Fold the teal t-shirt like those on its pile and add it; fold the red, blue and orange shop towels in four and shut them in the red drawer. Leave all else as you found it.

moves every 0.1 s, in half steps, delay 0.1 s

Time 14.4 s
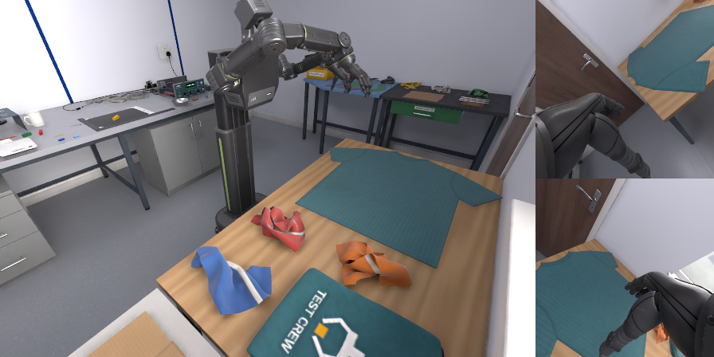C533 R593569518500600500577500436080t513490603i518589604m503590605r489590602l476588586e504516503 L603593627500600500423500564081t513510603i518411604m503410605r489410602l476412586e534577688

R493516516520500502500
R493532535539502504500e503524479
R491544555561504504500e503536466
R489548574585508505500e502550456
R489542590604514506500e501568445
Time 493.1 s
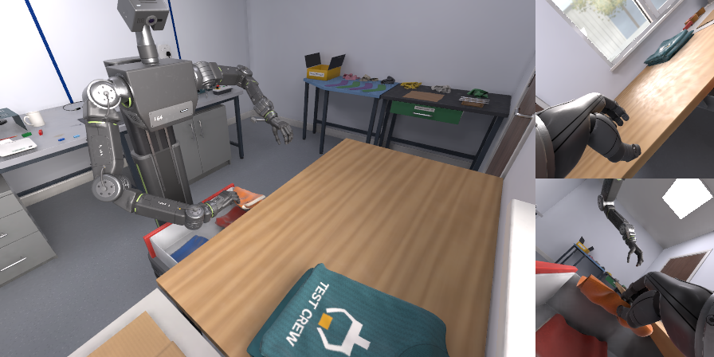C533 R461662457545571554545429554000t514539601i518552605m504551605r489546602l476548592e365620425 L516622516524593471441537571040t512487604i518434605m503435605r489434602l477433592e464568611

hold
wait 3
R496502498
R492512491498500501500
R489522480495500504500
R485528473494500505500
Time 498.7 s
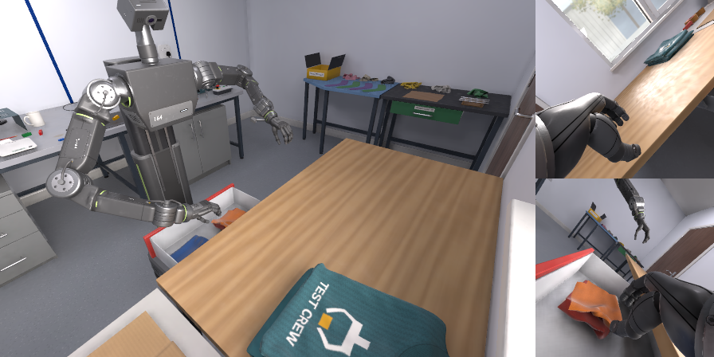C533 R442660434531591528567458562033t512516605i518562606m503562606r489563602l477564592e346605409 L516622516524593471441537571040t512487604i518434605m503435605r489434602l477433592e464568611

R473454505500526497500
R468460508503532495500
R465462511503534495500
R462464513503534495500
R460466518502534493500e446460498
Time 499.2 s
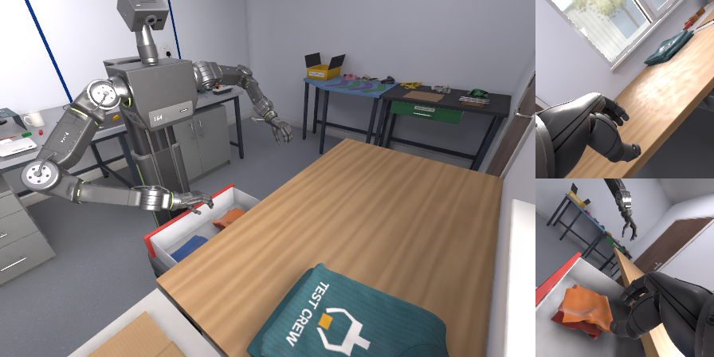C533 R437650434536591521577458548033t512516605i518562606m503562606r489563602l477564592e335596405 L516622516524593471441537571040t512487604i518434605m503435605r489434602l477433592e464568611

R459466526504532492500e435484522
R457466533505532491500
R454470535504532492500
R451474532502534493500
R449480529502536496500e409552653
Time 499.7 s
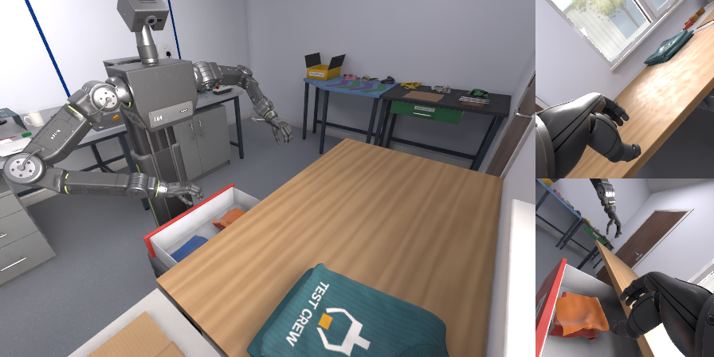C533 R428643439545588514584452527033t512516605i518562606m503562606r489563602l477564592e320594412 L516622516524593471441537571040t512487604i518434605m503435605r489434602l477433592e464568611

R449486526502536496500e416542663
R460494518500526497500e443526625
Re471510571
R490502500498506501500
hold
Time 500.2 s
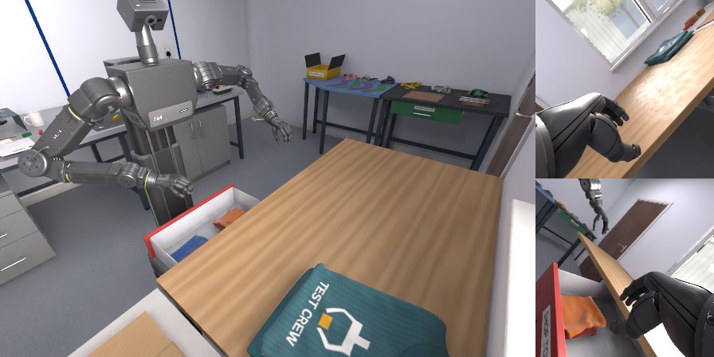C533 R420639444551586505586449509033t512516605i518562606m503562606r489563602l477564592e305601438 L515622516524593471441538571040t512487604i518434605m503435605r489434602l477433592e464568611

hold
hold
R481504518500508497500
R466510534500516497500
R453514547500522497500e458490628
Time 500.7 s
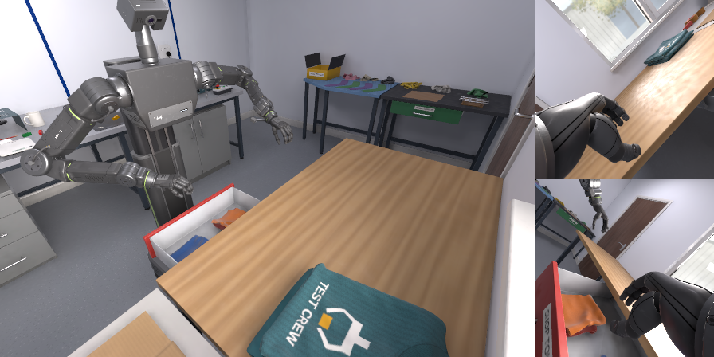C533 R419640445550586504586450508033t512516605i518562606m503562606r489563602l477564592e304601441 L516622516524593471441537571040t512487604i518434605m503435605r489434602l477433592e464568611

R450518549499522496500e462480633
R452520545499524496500e470472626
R456524541499524496500e477468610
R462526536499524496500e485470595
R468528534500524497500
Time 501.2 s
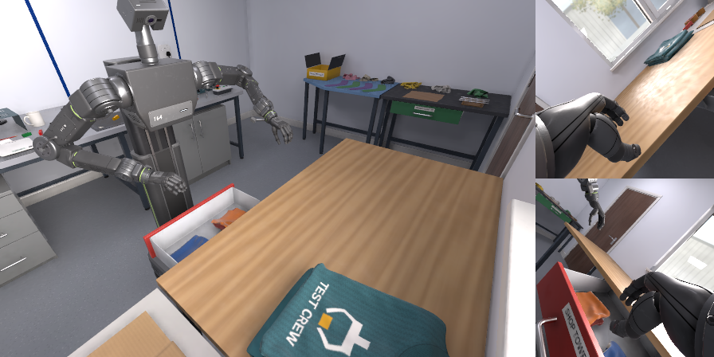C533 R410643454553585495584447493033t512516605i518562606m503562606r489563602l477564592e297597467 L516622516524593471441538571040t512487604i518434605m503435605r489434602l477433592e464568611

R477530529500524497500
R485532523499524496500
R493534516498522494500
R496536511498524494500e514510530
R502538509498524494500e520518525
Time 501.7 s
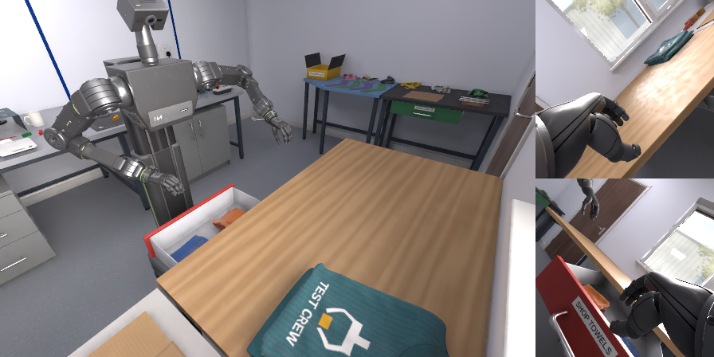C533 R405650460554583485580444479033t512516605i518562606m503562606r489563602l477564592e297594482 L516622516524593471441538571040t512487604i518434605m503435605r489434602l477433592e464568611

R502542509498524494500e522522523
R504546507498524494500
R505550509496524493500
R505552509496524493500e532534510
R505556509496524493500e535536508
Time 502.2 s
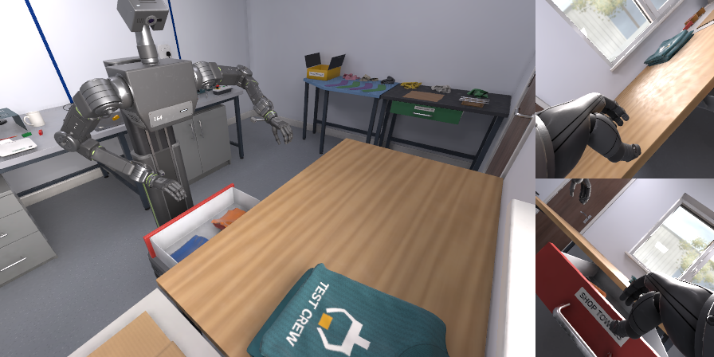C533 R406660462555579472571439466033t512516605i518562606m503562606r489563602l477564592e304600487 L516622516524593471441538571040t512487604i518434605m503435605r489434602l477433592e464568611

R505558509498524494500e539538509
R506560511498524494500e543540508
R506562511498524494500e547544500
R506562511498524494500e549544496
R502544506497516497500
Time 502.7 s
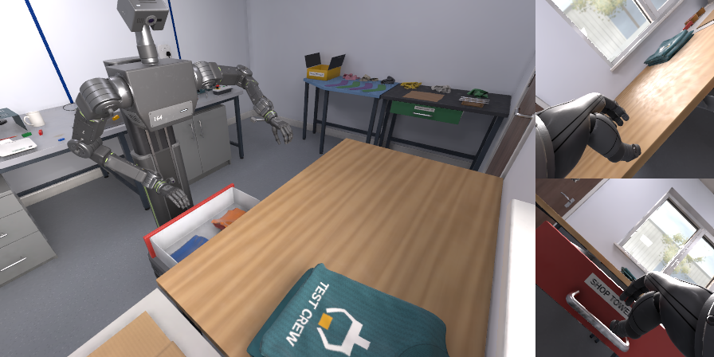C533 R407673464553575461561434455033t512516605i518562606m503562606r489563602l477564592e313609487 L516622516524593471441538571040t512487604i518434605m503435605r489434602l477433592e464568611

R501524502
hold
hold
hold
hold
hold
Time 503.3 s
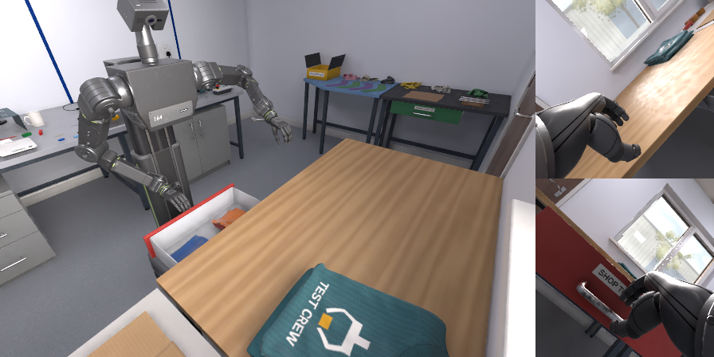C533 R408677464551574457558433453033t512516605i518562606m503562606r489563602l477564592e315611487 L516622516524593471441538571040t512487604i518434605m503435605r489434602l477433592e464568611

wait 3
R509510495e510512487
R518520490e518524475
R523526487e524528470
R521526488e524526472
R518522490e522520477
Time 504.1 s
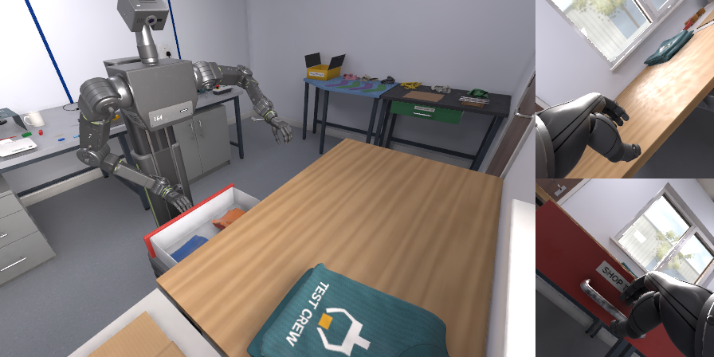C533 R411681463551574457558433453033t512516605i518562606m503562606r489563602l477564592e318615483 L516622516524593471441538571040t512487604i518434605m503435605r489434602l477433592e464568611

R514518491e519518482
R509512495e513512487
R505510496
R503504497
hold
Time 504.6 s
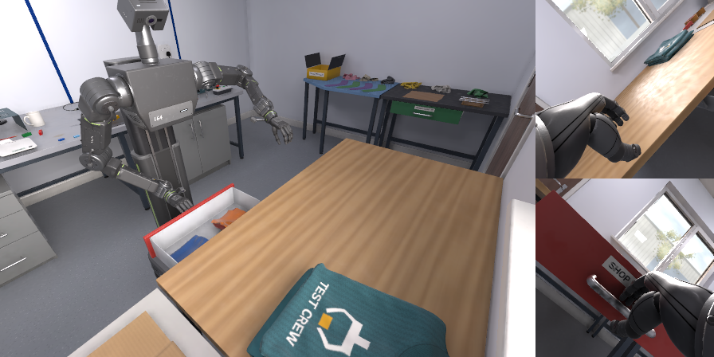C533 R413683462551574457558433453033t512516605i518562606m503562606r489563602l477564592e321618480 L516622516524593471441538571040t512487604i518434605m503435605r489434602l477433592e464568611

hold
Rt501504500i500496500m500496500r500497500l500498500
R499500498t501506500i500494500m500494500r500495500l500496500
Ri500494500m500494500r500495500
Rt500505500i500494500m500494500r500495500l500496500
Rt500504500i500494500m500494500r500495500l500495500
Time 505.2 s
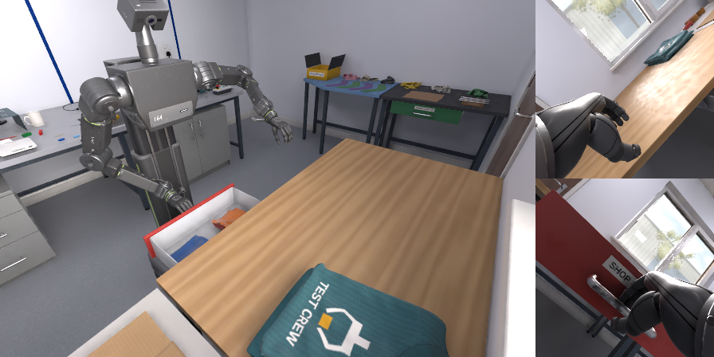C533 R413683462551574457558433453023t513521605i518557606m503557606r489559602l477561592e321618480 L516622516524593471441538571040t512487604i518434605m503435605r489434602l477433592e464568611

Rt500504500i500494500m500494500r500495500l500495500
Rt500505500i500493500m500494500r500495500l500495500
Rt500505500i500493500m500494500r500495500l500494500
Rt500505500i500493500m500494500r500495500l500494500
Rt500505500i500494499m500494499r500495500l500494500
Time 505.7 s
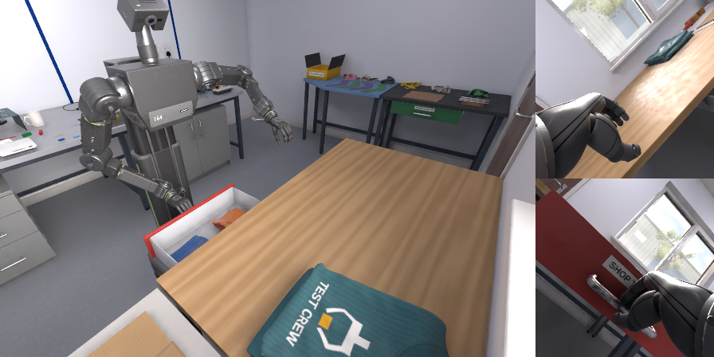C533 R413683461551574457558433453007t513528605i518548606m503548606r489551602l477553592e321618480 L516622516524593471441538571040t512487604i518434605m503435605r489434602l477433592e464568611

Rt500505500i500498499r500495500l500494500
Rt500509497i499491497m500497498r500498499l500491500
Rt503524488i498484493m501493496r501496498l501493499
Rt505537477i498477488m501490494r501494497l502495498
Rt506539473i496477487m501490494r501495498l503494498
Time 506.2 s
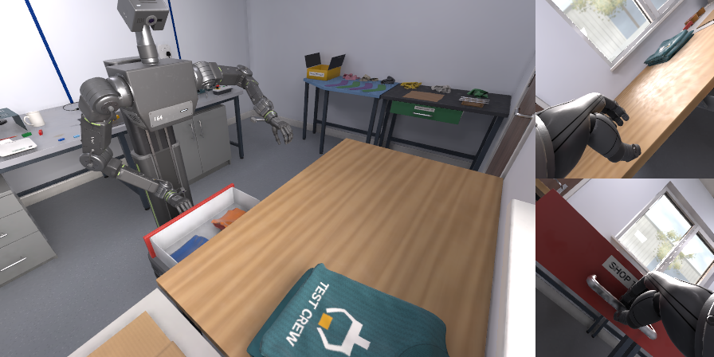C533 R413683461551574457558433453000t513531604i520543605m504542605r490546602l476546593e321618480 L516622516524593471441537571040t512487604i518434605m503435605r489434602l477433592e464568611

Rt506538474i496479488l502495498
Rt506537475m501493496
hold
hold
R500496500
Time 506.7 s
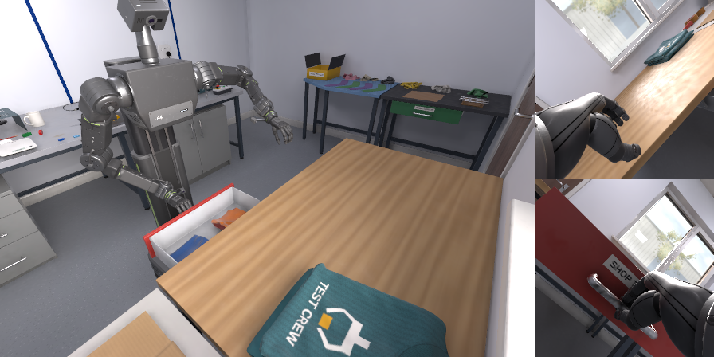C533 R413684461551574457558433454000t513533604i517542605m505541604r490545601l476546593e321618480 L516622516524593471441537571040t512487604i518434605m503435605r489434602l477433592e464568611

R502496499
R505496493
R510496490
R516496484i498480489m499495497l503494498
R520496481
R523496478
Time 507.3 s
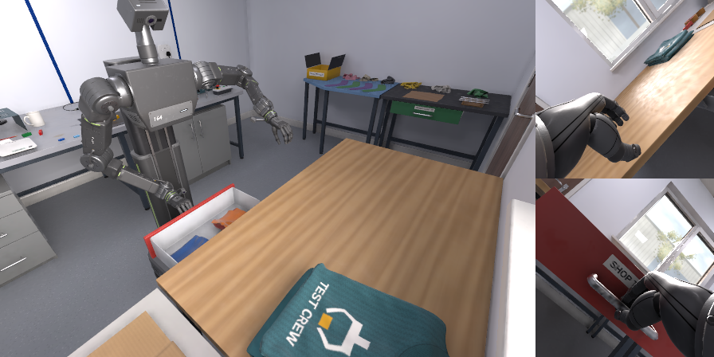C533 R415684460551574457558433454000t513532604i518541605m504540604r490545601l476546593e323619479 L516622516524593471441538571040t512487604i518434605m503435605r489434602l477433592e464568611

R526496476i498481490m501496498l504494498
R530496473
R533496470
R536496468
R540496467
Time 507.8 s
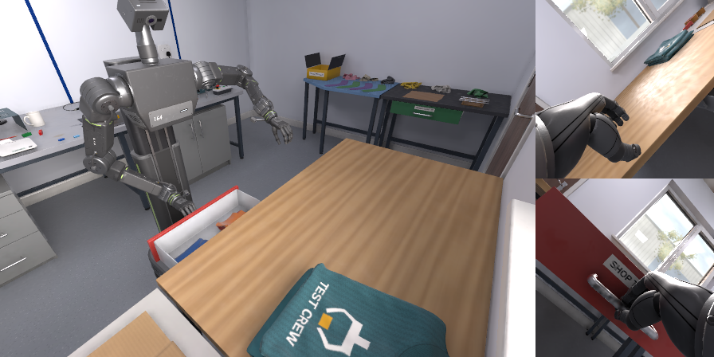C533 R420684456551574457558433454000t513532604i518542605m504540604r490544601l477546593e326621478 L516622516524593471441538571040t512487604i518434605m503435605r489434602l477433592e464568611

R542496466
R542496463
R543496461
R543496461e533516480
R546496462e533516478
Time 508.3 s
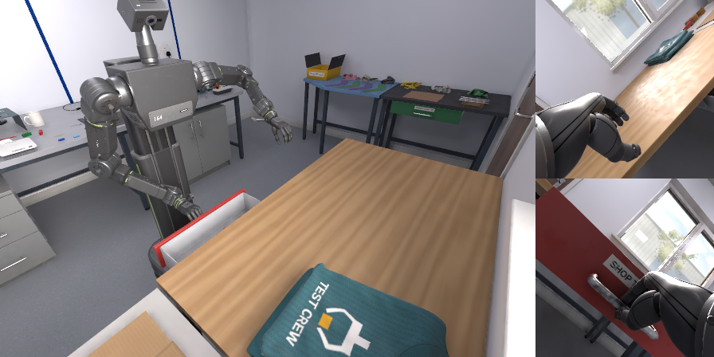C533 R429684449551574457558433454000t513532603i518542605m504540604r490544601l477546593e331624475 L516622516524593471441538571040t512487604i518434605m503435605r489434602l477433592e464568611

R546496459m499497499l502494497
R546496459
R546496459
R545496460
R545496460502502499500m501499499l503495498
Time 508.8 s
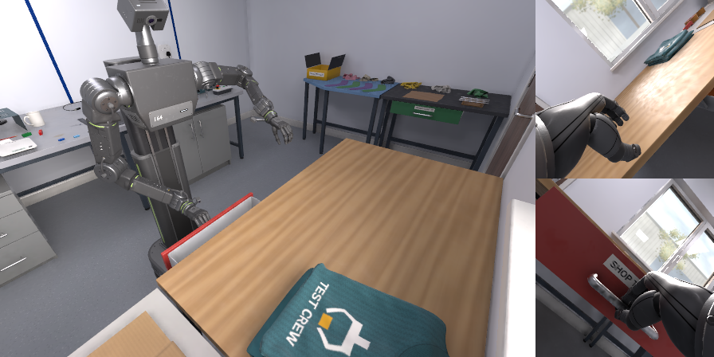C533 R438684441551574457558433454000t513533603i518541605m503539604r490544601l477546592e339627471 L516622516524593471441538571040t512487604i518434605m503435605r489434602l477433592e464568611

R543496461
R542496463
R540494464
R539494465
R537494467
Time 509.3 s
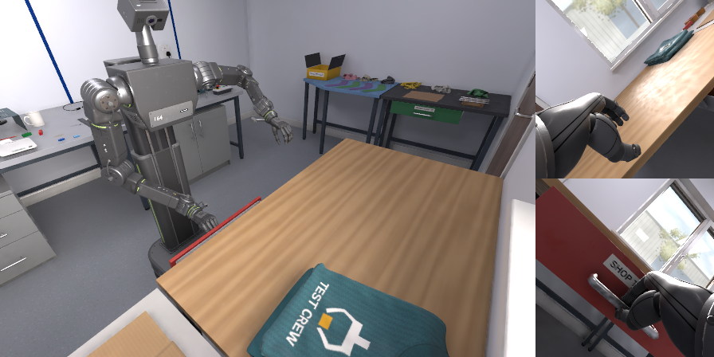C533 R448684432551574457558433453000t513533603i518541605m504540604r490544601l477547592e348629466 L516622516524593471441537571040t512487604i518434605m503435605r489434602l477433592e464568611

R536494468
R533494470e533502493
R530494473e532502494
R526494476e529502494
R522494479
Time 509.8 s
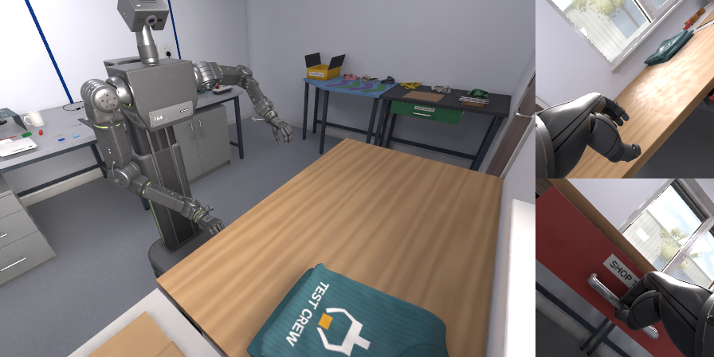C533 R455684427551574457558433453000t513533603i518542605m504540604r490544601l477547592e354630464 L516622516524593471441537571040t512487604i518434605m503435605r489434602l477433592e464568611

R519494482i498482490l501495498
R516494484
R511494488
R506494492
hold
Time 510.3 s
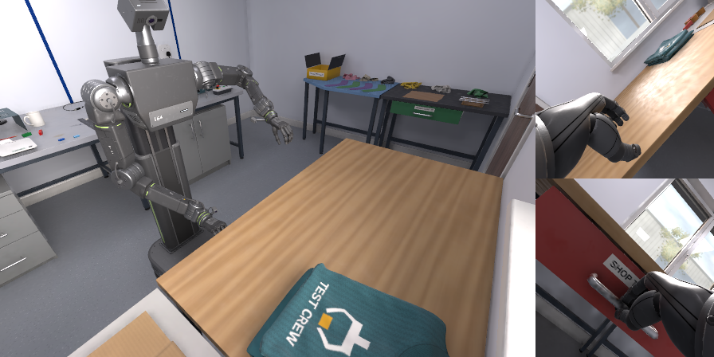C533 R459684423551574457558433453000t513533603i518541605m504540604r490544601l477547592e359630462 L516622516524593471441537571040t512487604i518434605m503435605r489434602l477433592e464568611

R500494497
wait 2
R502496496
R503496495
R505496493t506536476i498483491m500499500r500497499l502494498
R505496493
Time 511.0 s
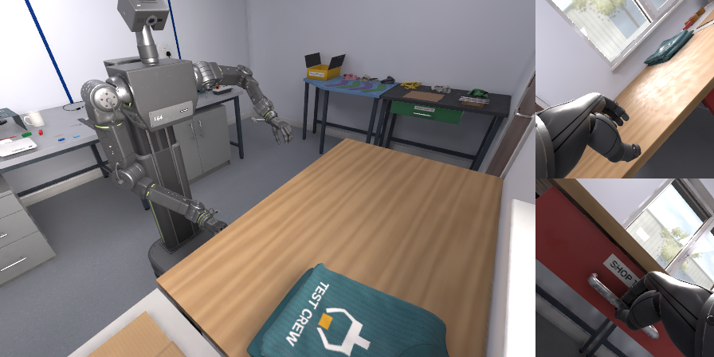C533 R460684423551574457558433453000t513533603i518541605m504540604r490544601l477547592e359630462 L516622516524593471441537571040t512487604i518434605m503435605r489434602l477433592e464568611

hold
R503496495m500492494
hold
Ri498484492m500494495
Rm499495497
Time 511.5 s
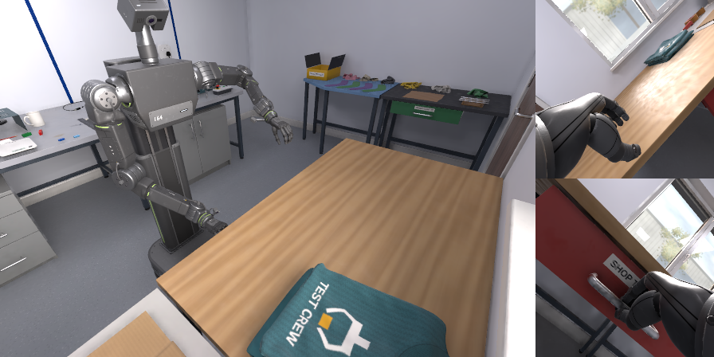C533 R461684422551574457558433453000t513533603i518540604m505538602r490543601l477546591e360630461 L516622516524593471441537571040t512487604i518434605m503435605r489434602l477433592e464568611

hold
R502494496m501495497
R505494493
R506494492
R506494492i498486493
Rr500498500l501495498
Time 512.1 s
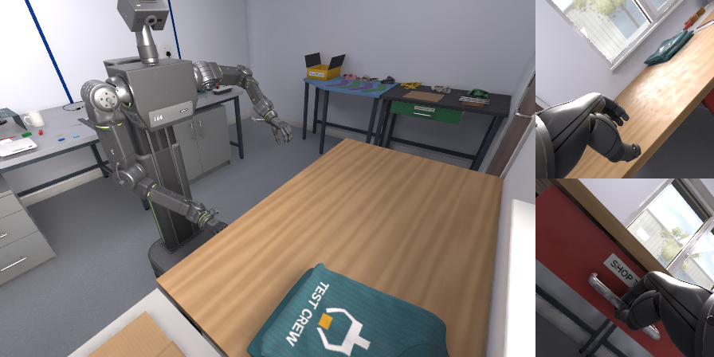C533 R461684422551574457558433453000t513533603i518540604m503536602r490542600l477546591e361630461 L516622516524593471441537571040t512487604i518434605m503435605r489434602l477433592e464568611

Rt506536477m501497498
hold
Rr500498499l502495498
R503492495t504528484i499489495m501498498l501497499
R499494498t501510496i500496498m500499499r501500500l500499500
R494494502t500499500i501500500m500501500r500501500l500501500
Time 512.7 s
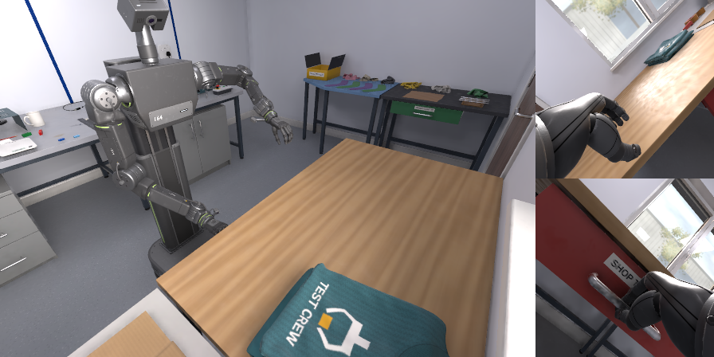C533 R461684422551574457558433453000t513532603i516540605m504536601r490539600l477545591e361630461 L516622516524593471441537571040t512487604i518434605m503435605r489434602l477433592e464568611

Ri501501500r500503501l500502500
R493496504t500500499i500503500m499502500l500502500
Rt500500499i500503500m499503500r500503500l499503500
Rt500496500i500508501m499508501r500508500l500506500
Rt500488501i500514501m499516502r499512501l500508500
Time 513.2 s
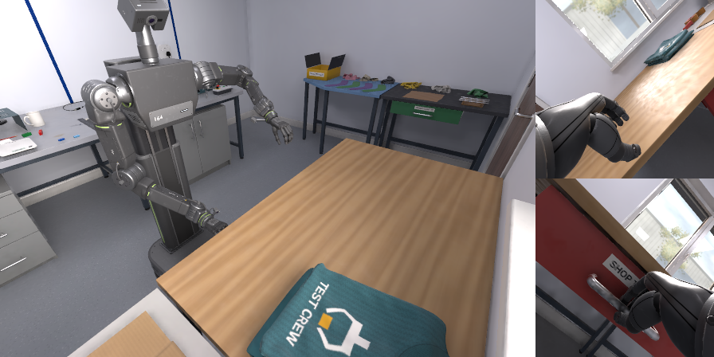C533 R461684422551574457557433453000t513529603i518543604m502540602r490543601l476549591e360630461 L516622516524593471441537571040t512487604i518434605m503435605r489434602l477433592e464568611

Rt500483501i500518501m500522502r499515501l500512501
Rt500489501m501518502r500509501l500511501
Rt500497500i500507500m501509501r500509500l500508500
hold
Rm501502501r500504500
